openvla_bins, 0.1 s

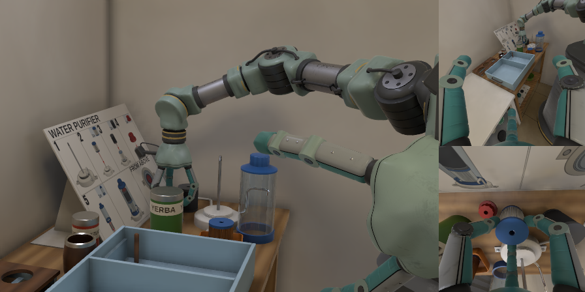R -118 135 1356, -4 97 23, 71 -13 69, 47, tips 0 -31 146, 28 15 146, -27 16 146. L 102 47 457, -38 6 92, 84 -40 37, 142, tips 0 82 147, 71 -41 147, -71 -41 147. Base. Camera 498, 4 -97 -22

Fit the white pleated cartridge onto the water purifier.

128 128 128 128 128 128 58 128 128 128 128 128 128 128 128 128 128 128 128 128 128 128 255 128 128 128 128 128 128 128 128 128 128 128 128
